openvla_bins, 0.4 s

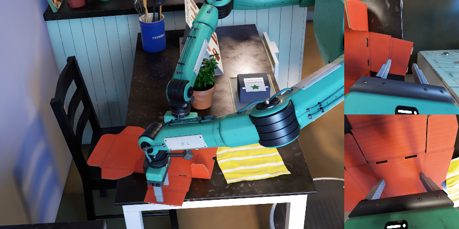R 35 107 1675, 4 90 42, 97 6 -23, 100. L -30 233 1451, 10 79 61, -22 61 -76, 60. Base. Camera 1043, -8 -83 -56

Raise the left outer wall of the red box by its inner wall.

128 128 128 128 128 128 232 131 148 144 128 127 127 138 128 128 128
